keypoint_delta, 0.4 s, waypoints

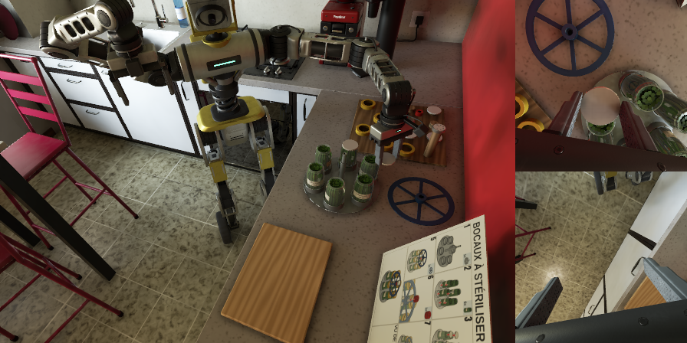R -335 427 711, 0 100 0, 96 0 27, 110. L 323 683 667, 5 99 -12, -93 0 -38, 51. Base. Camera 1725, -7 73 68, 99 10 0

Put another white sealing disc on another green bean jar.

R500500500 L441508441505501511487500481 B500500500
